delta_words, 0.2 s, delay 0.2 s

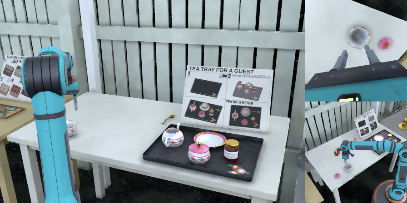R -417 585 1454, 1 100 0, -100 1 -8, 54. Camera 720, -1 36 93, 100 4 0

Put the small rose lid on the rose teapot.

R left 118 down 24 away 37 ccw 2 tipleft 1 close 5
